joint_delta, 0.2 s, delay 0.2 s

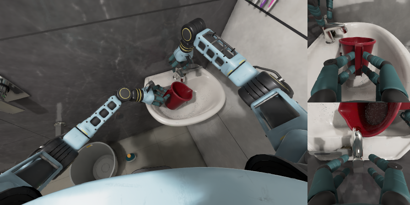R joints 60 28 -54 70 54 -87 -72, 619 -198 1010, 21 5 -98, -23 97 0, 44, tips 18 -30 131, 19 30 131, -19 30 131, -19 -30 131. L joints 28 14 -49 78 83 -43 28, 484 -110 945, 16 -89 -43, -98 -19 2, 11, tips 19 13 131, 19 -13 131, -19 -14 131, -19 13 130. Torso joints 820. Base. Camera 122 -9 1504, 51 -6 -86, -12 -99 0

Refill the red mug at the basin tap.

R500500500500500500500487t500507500i500493500m500493500r500507500 L500500501500501500499489t500474487i499539473m500541469r500462472 B500500500
